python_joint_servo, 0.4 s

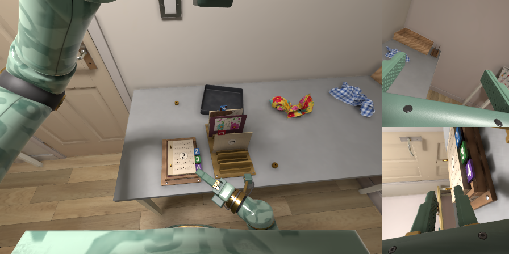R joints -29 4 -13 115 -106 41 -28, 308 -35 69, 64 75 -14, 8 -25 -97, 26. L joints 83 15 -46 123 -128 59 23, 353 -117 575, 15 -99 -7, -96 -16 23, 110. Torso joints 367. Base. Head 0 54. Camera 129 0 594, 59 0 -81, 0 -100 0
right.servo_j([-0.502, 0.074, -0.222, 2.011, -1.844, 0.720, -0.484])
right.gripper.move(0.026)
left.servo_j([1.443, 0.259, -0.805, 2.142, -2.240, 1.033, 0.406])
left.gripper.move(0.110)
torso.move(0.367)
base.move(0.000, 0.000, 0.000)
head.move(-0.002, 0.942)

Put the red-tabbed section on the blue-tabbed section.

right.servo_j([-0.369, 0.298, -0.214, 2.091, -1.858, 0.876, -0.504])
